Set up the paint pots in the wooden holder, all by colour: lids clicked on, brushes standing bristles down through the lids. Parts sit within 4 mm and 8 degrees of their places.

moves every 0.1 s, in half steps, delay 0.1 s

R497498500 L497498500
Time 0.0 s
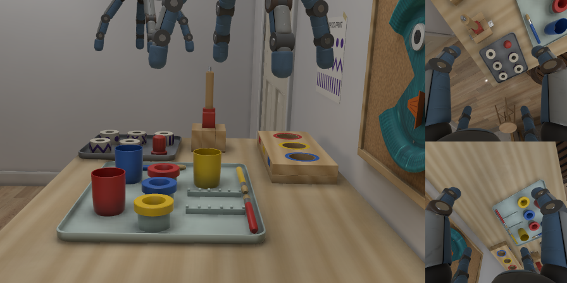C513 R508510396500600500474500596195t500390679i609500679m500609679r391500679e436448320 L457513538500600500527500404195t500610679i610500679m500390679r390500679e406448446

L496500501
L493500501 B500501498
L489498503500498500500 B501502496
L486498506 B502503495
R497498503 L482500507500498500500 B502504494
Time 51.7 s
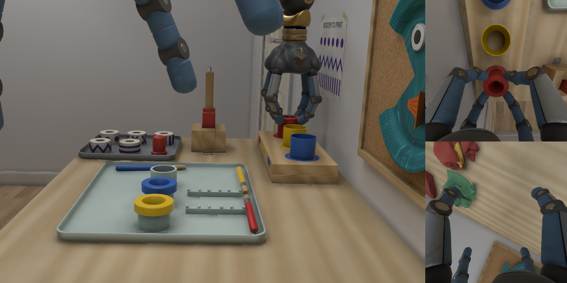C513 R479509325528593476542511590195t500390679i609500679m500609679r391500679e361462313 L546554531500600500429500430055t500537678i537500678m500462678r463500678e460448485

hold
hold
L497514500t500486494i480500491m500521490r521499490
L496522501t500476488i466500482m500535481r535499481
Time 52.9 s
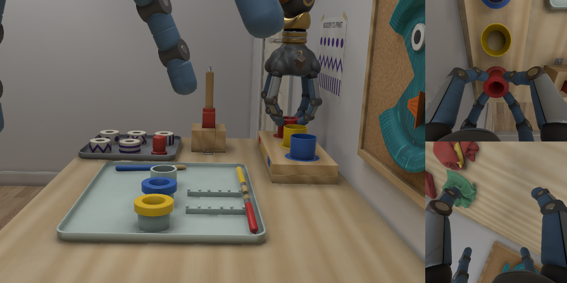C513 R480509324528593476542511590195t500390679i609500679m500609679r391500679e361462313 L546555531500600500429500430053t500536677i536500677m500464677r463500677e460448486

L494476503
L496480501499500499500
L497488509489500500500e519480524
L499496516480500500500
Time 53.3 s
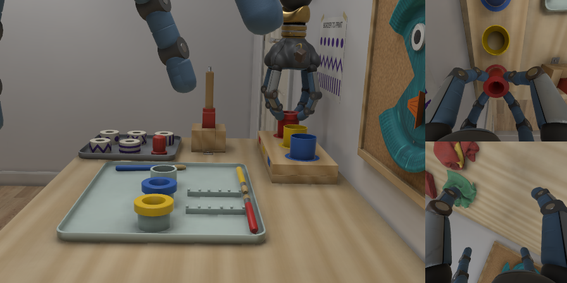C513 R479509324528593476542511590195t500390679i609500679m500609679r391500679e361462313 L546551531500600498429499430053t500536677i536500677m500464677r463500677e459448483

L500500511483500500500
L497500506
hold
hold
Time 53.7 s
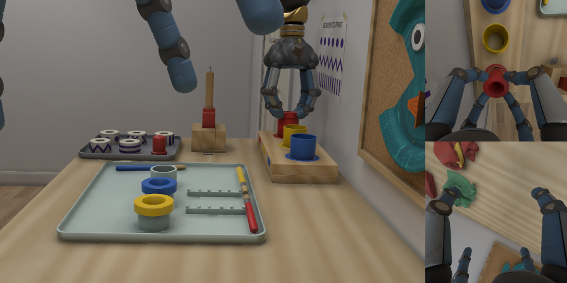C513 R480509325528593475542511590195t500390679i609500679m500609679r391500679e361462313 L546552533500599489429492430053t500536677i536500677m500464677r463500677e462445489

hold
hold
L499500493511500500500
L497504486523500500500
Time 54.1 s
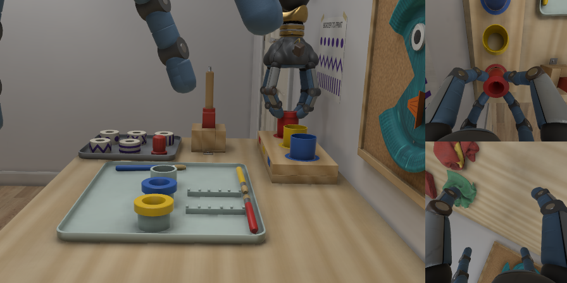C513 R479509324528593476542511590195t500390679i609500679m500609679r391500679e361462313 L546551533500600490429493430053t500536677i536500677m499464677r463500677e462445489

L497510489517500500500
L499514496
L497514500
L497510503t500476488i466501482m501534482r534499482
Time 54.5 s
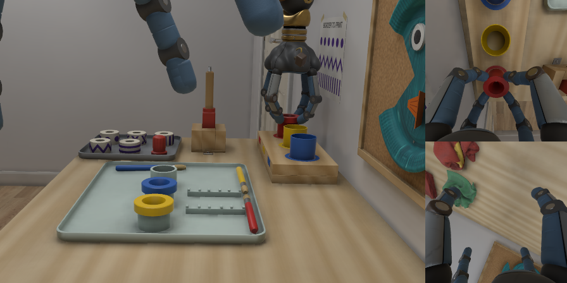C513 R479509324528593476542511590195t500390679i609500679m500609679r391500679e361462313 L546554531500600500429500430053t500536677i536500677m499464677r463500677e460448484

L497504503t500492497i488500496m500513496r513500496
Lt500501500i500500501m500500501r500500501
Lt500501500i501500500m500499500r499500500
Lt500501499i501500499m500499499r499500499
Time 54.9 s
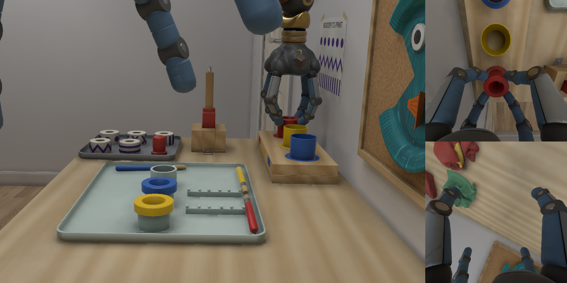C513 R479509324528593475542511590195t500390679i609500679m500609679r391500679e361462313 L546555531500600500429500430057t500538678i537500678m499462678r462501678e460448485

Lt500501499i501500499m500499499r499500499
Lt500505500i506500500m500495500r495500500
Lt500509501i510500501m500491501r491500501
hold
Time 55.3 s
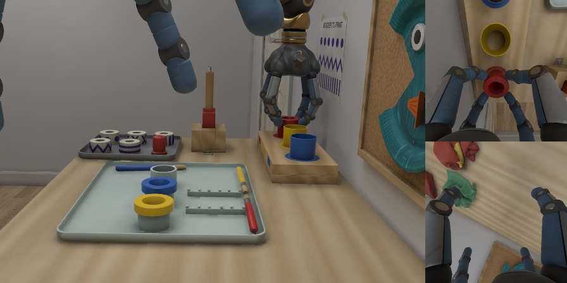C513 R479509325528593476542511590195t500390679i609500679m500609679r391500679e361462313 L546555531500600500429500430064t500542677i541500678m499458678r458501678e460448485

L497498500t500504501r496499501
hold
hold
hold
L494472497t500501500r499500500
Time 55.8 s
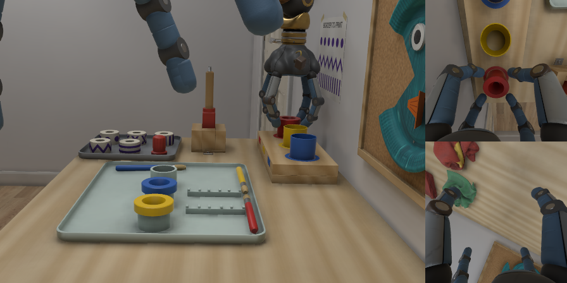C513 R479509324528593476542511590195t500390679i609500679m500609679r391500679e361462313 L546555531500600500429500430076t500548679i548500678m499452678r452500679e459448485

L489448486
L473450456e478504434
L456466428e461514417
L447482414e447522417
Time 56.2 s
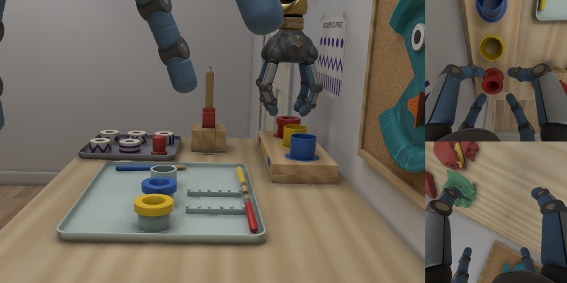C513 R479509325528593475542511590195t500390679i609500679m500609679r391500679e361462313 L542546525501600500429500430077t500549679i548500678m499452679r451500679e456449475

L446494410e441524425
L443500410e439522431
L443502410e437518435
L446502410e437514441
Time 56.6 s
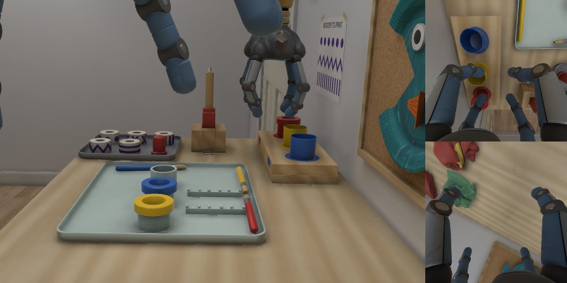C513 R479509324528593476542511590195t500390679i609500679m500609679r391500679e361462313 L531545505501600500429501430077t500549679i548500678m499452679r451500679e442455457

L446502410e437512447
L443500410e436510451
L444500411e436506454
L446500413e437502455
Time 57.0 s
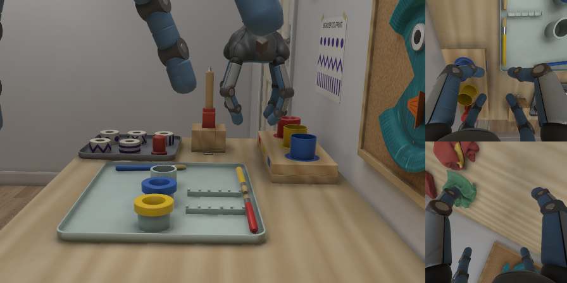C513 R479509324528593476542511590195t500390679i609500679m500609679r391500679e361462313 L519545485501600500429501430077t500549679i548500678m499452679r451500679e426459443

L444500411e439500457
L446500410e439498459
L447500411e440496464
L446500413e442492465
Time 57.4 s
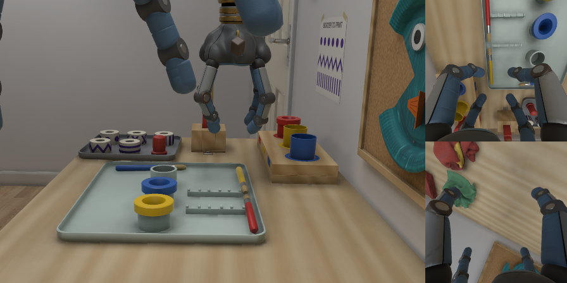C513 R479509324528593476542511590195t500390679i609500679m500609679r391500679e361462313 L507545464501600500429501430077t500549679i548500678m499452679r451500679e410459433

L446500413e443490466
L446500413e445488468
L446500413
L447498414
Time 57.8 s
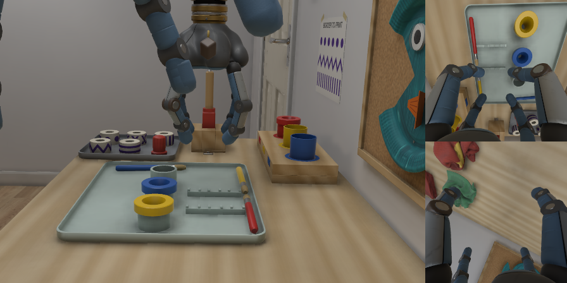C513 R479509324528593476542511590195t500390679i609500679m500609679r391500679e361462313 L495545444501600500429501430077t500549679i548500678m499452679r451500679e395458425

L447498414
L446498413
L446502416
L454512430e469484483
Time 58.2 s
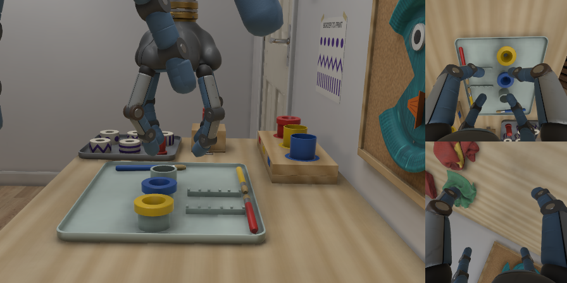C513 R479509324528593476542511590195t500390679i609500679m500609679r391500679e361462313 L483545424500600500429500430077t500549679i548500678m499452679r451500679e382455420

L467522448
L480530469
L491534489
L496522499
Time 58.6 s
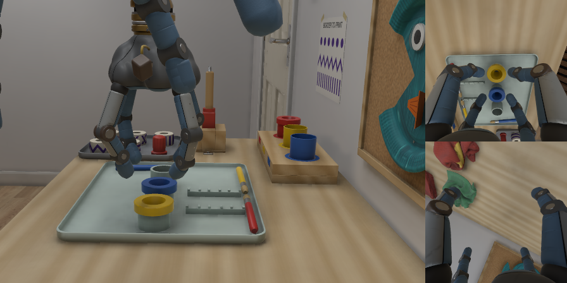C513 R479509324528593476542511590195t500390679i609500679m500609679r391500679e361462313 L477551413500600500429500430077t500549679i548500678m499452679r451500679e376453418

hold
hold
hold
L499498501
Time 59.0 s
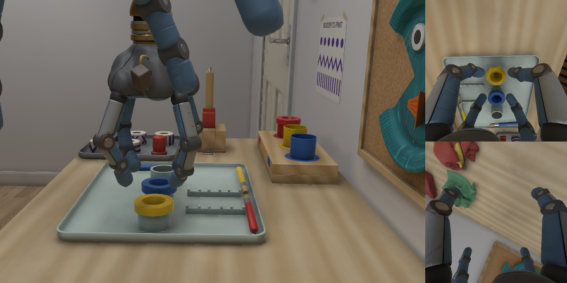C513 R479509324528593476542511590195t500390679i609500679m500609679r391500679e361462313 L477553413500600500429500430077t500549679i548500678m499452679r451500679e376454419

hold
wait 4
L499498504
hold
L500500503
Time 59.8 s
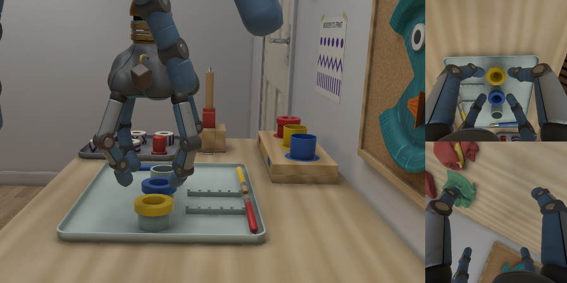C513 R479509324528593476542511590195t500390679i609500679m500609679r391500679e361462313 L477553413500600500429500430077t500549679i548500678m499452679r451500679e376454419

hold
hold
L499518501t500498500i498500500m501502500r503500499
L499538501t500499500
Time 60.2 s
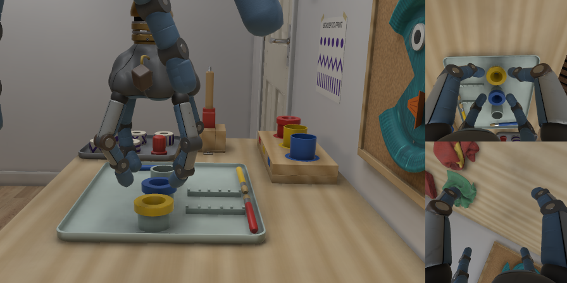C513 R479509324528593476542511590195t500390679i609500679m500609679r391500679e361462313 L477553413500600500429500430077t500549679i548500678m499452679r451500679e377454419

L499542504t500495499i492500498m500508498r509500498
L499536501t500501500i501500500m500499500r499500500
L499530501t500496499i495500499m500505499r505500499
L497522503t500499500i501500501m500499501r499500501
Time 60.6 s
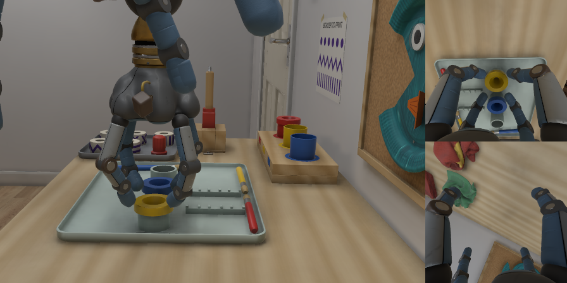C513 R479509324528593476542511590195t500390679i609500679m500609679r391500679e361462313 L477562413500600500429500430070t500546678i544500677m500457678r457500678e379457422

Lt500498500i497500500m500503500r503500500
L499500501t500494498i491500497m500510497r510500497
Lt500500501i499500500m500501500r501500500
Lt500497499i496500499m500504499r504500499
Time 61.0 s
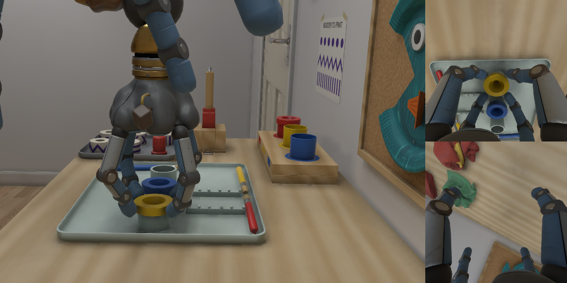C513 R479509324528593476542511590195t500390679i609500679m500609679r391500679e361462313 L477565413500600500429500430063t500543678i540500677m500460677r460500677e379458423

Lt500494498i491500497m500509497r509500497
Lt500489496i485500495m500514495r515500495
hold
Li488500496
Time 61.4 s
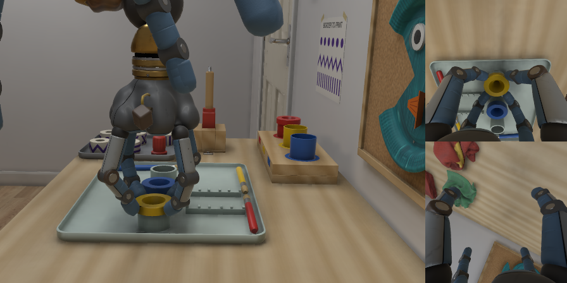C513 R479509324528593476542511590195t500390679i609500679m500609679r391500679e361462313 L477565413500600500429500430055t500539677i537500676m500464676r463500677e379458423

hold
Lt500493498
Lr511500496
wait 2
L499472501
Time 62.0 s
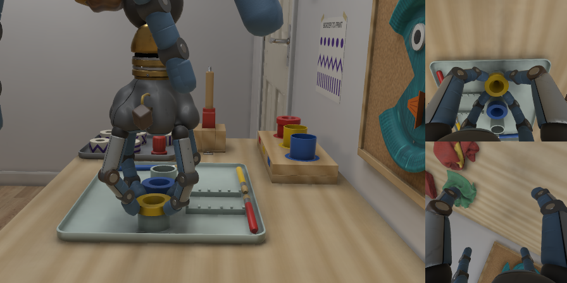C513 R479509324528593476542511590195t500390679i609500679m500609679r391500679e361462313 L477565413500600500429500430054t500538677i536500676m500465676r464500677e379458423

L500442506
L509422517e496476476
L520418531
L539442555
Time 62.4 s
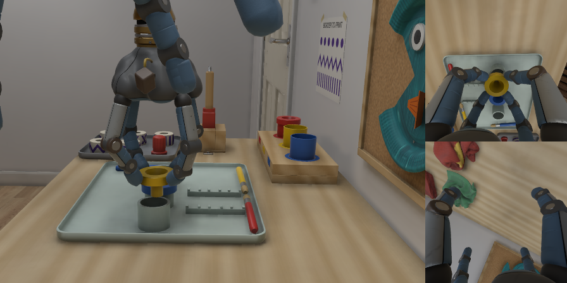C513 R479509324528593476542511590195t500390679i609500679m500609679r391500679e361462313 L479552415500600499429500430054t500538677i536500676m500465676r464500677e377455420

L557474579
L566490590
L563496590
L561496589
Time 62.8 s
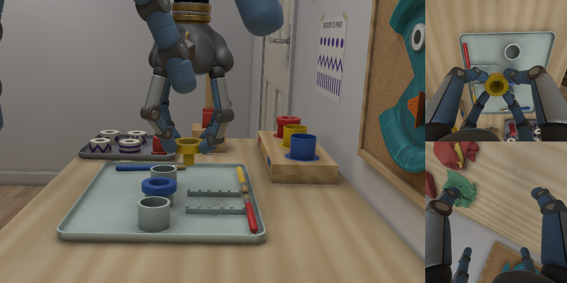C513 R479509324528593476542511590195t500390679i609500679m500609679r391500679e361462313 L491546432500600500429500430054t500538677i536500676m500465676r464500677e387455421

L560494587e571502522
L560494587
L561494586
L561494589
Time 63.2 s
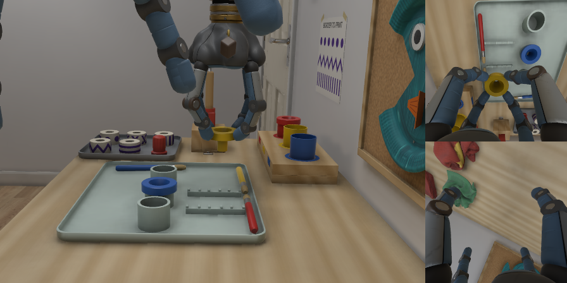C513 R479509324528593476542511590195t500390679i609500679m500609679r391500679e361462313 L505545451499600500429499430054t500538677i536500676m500465676r464500677e403456427

L561494589
L560494587e575492538
L560492587e577488539
L561492586e578486546
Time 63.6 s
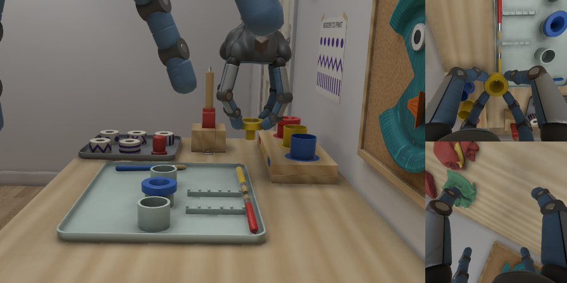C513 R479509324528593476542511590195t500390679i609500679m500609679r391500679e361462313 L519544471499600500429499430054t500538677i536500676m500465676r464500677e420456436

L561494586t500493497i489502496r511499495e578484552
L561494586e577482556
L560494587e577478562
L560496587e574476567
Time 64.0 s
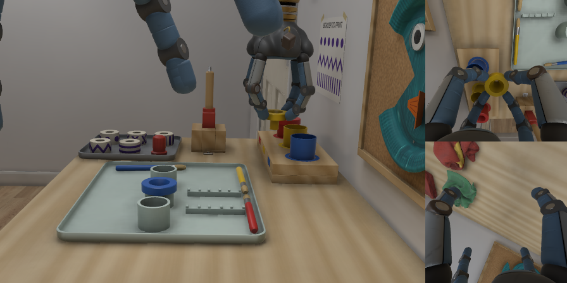C513 R479509324528593476542511590195t500390679i609500679m500609679r391500679e361462313 L533543490499600500429499430054t500538677i536500677m501465676r464500676e438453447

L559498583e570476572
L547504566e556480566
L530510546e536486549
L513506524i488500495m498509496e519492527
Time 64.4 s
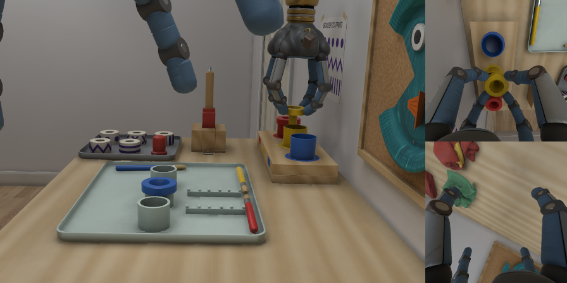C513 R479509324528593476542511590195t500390679i609500679m500609679r391500679e361462313 L545544506499600500429499430054t500538677i536500677m501465676r464500676e452448462

hold
hold
hold
hold
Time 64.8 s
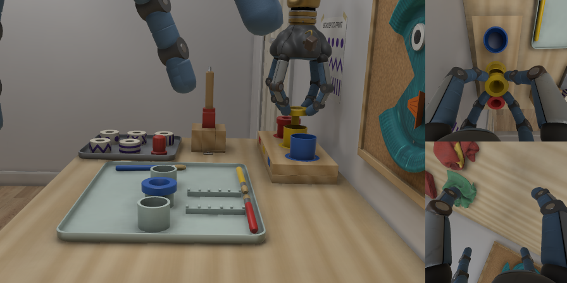C513 R479509324528593476542511590195t500390679i609500679m500609679r391500679e361462313 L546544508500600500429500430054t500538677i536500676m500465676r464500676e454447465

L499500501
hold
hold
hold
hold
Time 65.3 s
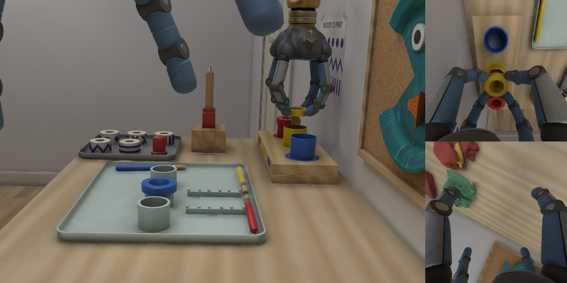C513 R479509324528593476542511590195t500390679i609500679m500609679r391500679e361462313 L546544508500600500429500430054t500538677i536500676m500465676r464500676e454447465

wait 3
L497500500
Li489501496m500509497r511499496
L499498501
hold
L499498501
hold
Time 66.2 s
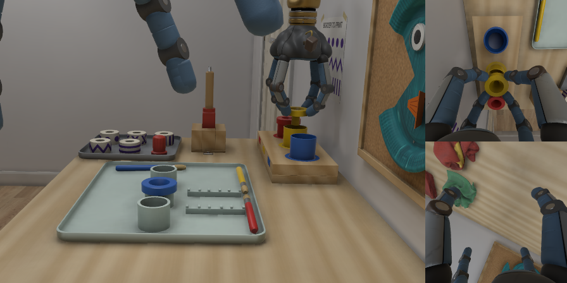C513 R479509324528593476542511590195t500390679i609500679m500609679r391500679e361462313 L546545507500600500429500430054t500538677i536500676m500465676r464500676e454447465

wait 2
L499510501
L500522500
L499530501
L497532500
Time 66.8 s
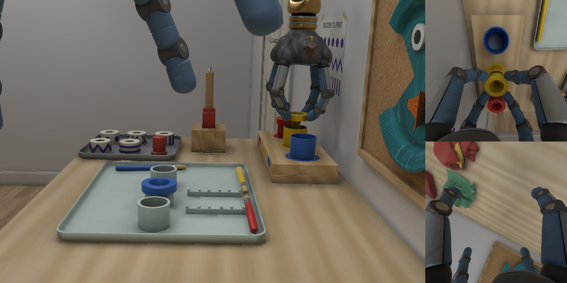C513 R479509324528593476542511590195t500390679i609500679m500609679r391500679e361462313 L546548507500600500429500430054t500538677i536500677m500464677r464499677e455447466

L496532501
L497528503
L497516503
hold
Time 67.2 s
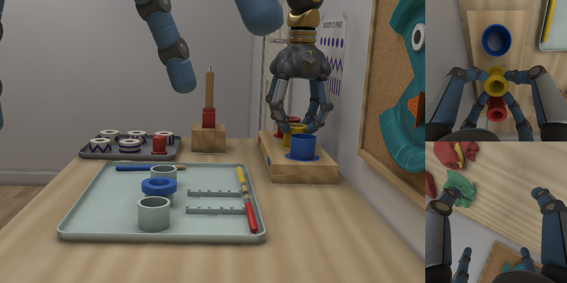C513 R479509324528593476542511590195t500390679i609500679m500609679r391500679e361462313 L546554507500600500429500430055t500539677i537500677m500464677r463499677e455449470

hold
hold
L496514501t500489496i483501493m499515494r517500493
L496522501t500479490i469501483m499529485r531500484
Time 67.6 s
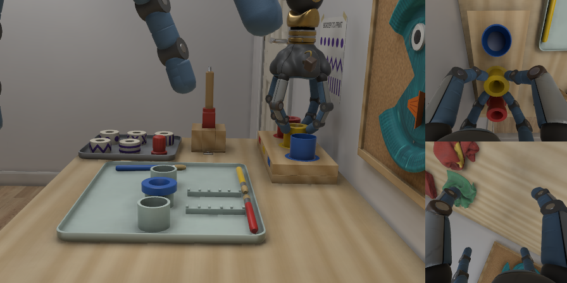C513 R479509324528593476542511590195t500390679i609500679m500609679r391500679e361462313 L546554507500600500429500430055t500539677i537500677m500464677r463499677e455449470

L496530501t500473486i461500477m500539477r540501477
L496536501t500472486i461500477r540501477
Lt500473486
hold
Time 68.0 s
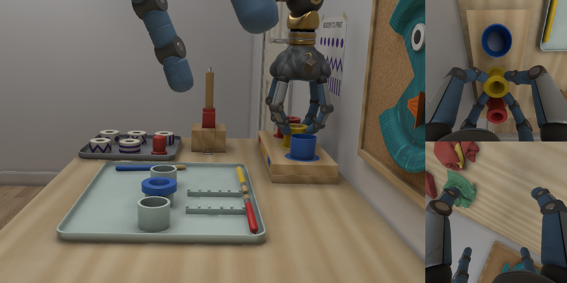C513 R479509324528593476542511590195t500390679i609500679m500609679r391500679e361462313 L546555507500600500429500430053t500538676i536498675m500465675r464500676e456448472

L496516501
L494500503
L496490501
L496480501
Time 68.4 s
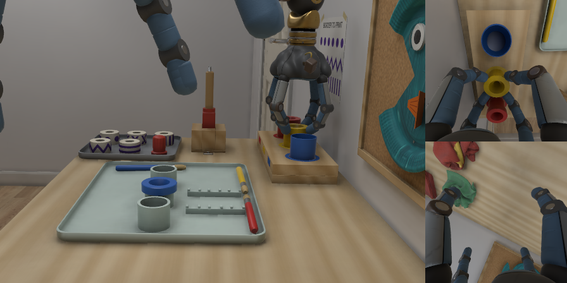C513 R480509324528593476542511590195t500390679i609500679m500609679r391500679e361462313 L547555507500600500429499430053t500538676i536498676m499465676r464500676e455449472

L496474501e501490487
L494478503499500499500e507488496
L496490510489500500500
L499498516480498500500
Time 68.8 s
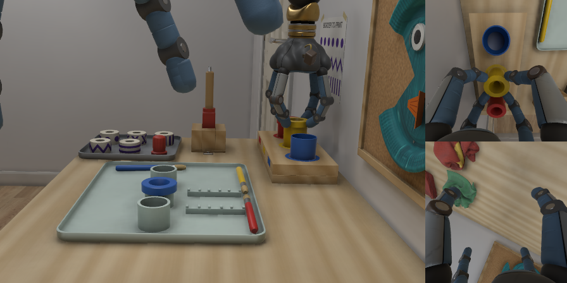C513 R479509324528593476542511590195t500390679i609500679m500609679r391500679e361462313 L546551507500600498429499430053t500538676i536498676m499465676r464500676e455448468

L500500514484500499500
L500500506494500500500
hold
L497496500500500500500
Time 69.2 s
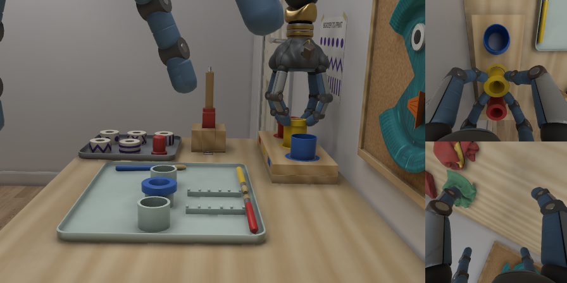C513 R479509325528593475542511590195t500390679i609500679m500609679r391500679e361462313 L546551509500599490429493430053t500538676i536498676m499465676r464500676e457447472

L496496499501500499500
L497500494511500500500
L499504490520500500500
L499512490514500500500
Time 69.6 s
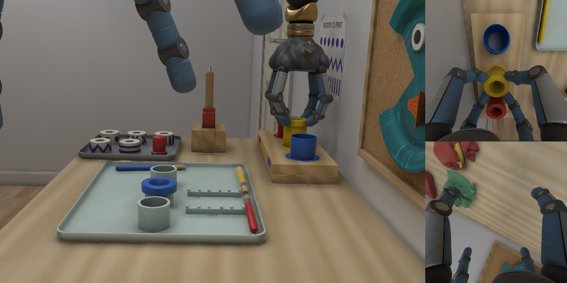C513 R479509324528593476542511590195t500390679i609500679m500609679r391500679e361462313 L546551508500600495429497430053t500538676i536498676m499465676r464500676e456447471

L497516497506500500500
L497516503
L497510503t500479490i470502484m501530484r531500483
L497504503t500493497i489501496m500511496r511500496
